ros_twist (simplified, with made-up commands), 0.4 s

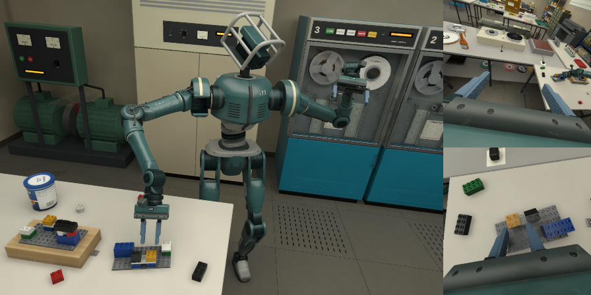R 566 -432 83, 52 -9 -85, -17 -99 0, 36. L 330 356 513, 80 -42 -43, -45 -89 3, 110. Base. Camera 1333 -388 818, -87 20 -44, 19 98 7

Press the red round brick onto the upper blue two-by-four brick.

right_twist: {linear: {x: -0.164, y: -0.014, z: 0.019}, angular: {x: -0.01, y: -0.01, z: -0.67}}
right_gripper: {position: 0.036}
left_twist: {linear: {x: 0.000, y: 0.000, z: 0.000}, angular: {x: 0.00, y: 0.00, z: 0.00}}
left_gripper: {position: 0.110}
cmd_vel: {linear: {x: 0.000, y: 0.000}, angular: {z: 0.000}}
